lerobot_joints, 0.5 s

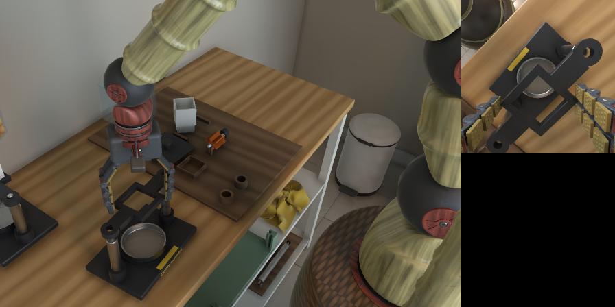R joints -21 10 34 98 0 36 53, 515 188 993, 1 0 -100, 53 85 1, 102. Torso joints 295. Camera -21 565 1674, 48 -59 -65, -74 -67 6
{"j1.pos": -21.0, "j2.pos": 10.4, "j3.pos": 34.1, "j4.pos": 98.1, "j5.pos": 0.0, "j6.pos": 36.4, "j7.pos": 52.9, "grip.pos": 77, "t1.pos": 294.7}

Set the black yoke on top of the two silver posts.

{"j1.pos": -21.2, "j2.pos": 11.5, "j3.pos": 34.9, "j4.pos": 97.8, "j5.pos": 0.0, "j6.pos": 34.9, "j7.pos": 53.0, "grip.pos": 70, "t1.pos": 294.6}
